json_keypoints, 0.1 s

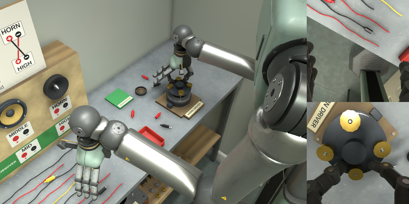R 359 -373 111, 0 -1 -100, 95 33 0, 32, tips 0 -27 145, 23 102 129, 0 23 146, -23 101 130. L 499 194 202, 0 0 -100, 0 -100 0, 126, tips 0 76 145, 23 -74 147, 0 -74 147, -23 -74 147. Base. Camera 226 616 1001, 17 -67 -72, -97 -25 1
{"right": {"points": [358.5, -372.0, 231.0, 334.0, -381.8, 111.1, 383.6, -364.7, 111.0], "thumb": [0.0, -27.2, 145.4], "index": [23.0, 102.2, 129.1], "middle": [0.0, 23.0, 146.4], "ring": [-23.0, 101.2, 130.5]}, "left": {"points": [499.1, 194.3, 321.7, 499.0, 121.3, 201.6, 499.0, 267.4, 201.7], "thumb": [0.0, 75.7, 144.9], "index": [23.0, -74.1, 146.5], "middle": [0.0, -74.1, 146.5], "ring": [-23.0, -74.1, 146.5]}, "base": [0.0, 0.0, 0.000]}

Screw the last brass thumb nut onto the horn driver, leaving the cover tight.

{"right": {"points": [357.4, -385.1, 228.9, 334.0, -394.3, 108.9, 381.1, -377.4, 108.9], "thumb": [0.0, -24.7, 145.1], "index": [23.0, 102.2, 129.2], "middle": [0.0, 23.1, 146.6], "ring": [-23.0, 102.8, 128.9]}, "left": {"points": [500.9, 194.8, 320.7, 500.6, 122.0, 200.6, 500.6, 268.1, 200.9]}, "base": [-0.1, 0.7, 0.001]}
